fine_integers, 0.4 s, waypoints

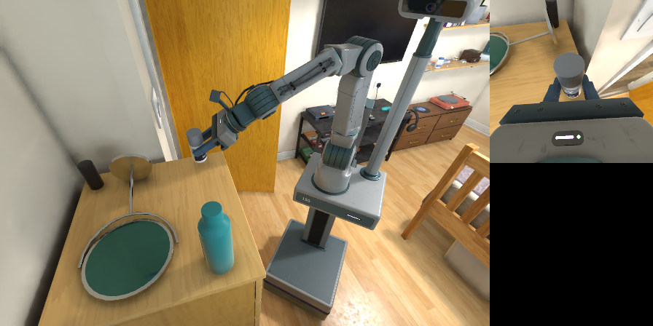R 484 -350 79, 40 -70 -59, -82 -56 10, 40. Camera 902 44 481, -66 -38 -64, -48 88 -2
48445,-34950,7859,21757,-10839,10176,3977

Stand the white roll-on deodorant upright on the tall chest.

48401,-34992,6387,21140,-12071,10883,3026
